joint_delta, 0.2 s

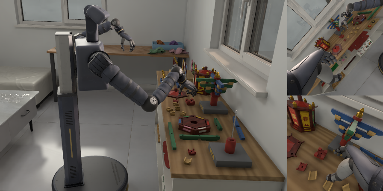R joints 48 16 -39 88 27 -78 54, 656 -61 110, 4 33 -94, 99 -13 0, 78, tips 15 0 125, 24 93 126, 6 93 125, -10 40 66, -22 39 60. L joints 81 107 -52 121 119 -78 -14, 341 398 333, 0 -1 -100, -83 56 -1, 43, tips 15 -18 124, 21 -76 125, 4 -76 125, -12 -77 122, -27 -79 109. Torso joints 620. Base. Camera -67 -1534 694, 26 90 -35, 96 -26 3

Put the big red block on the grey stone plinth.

R527434491377476574500501t500499500i500500500m500499500r500500500l500500500 L497501502498500497498501t500500500i500500500m500500500r500500500
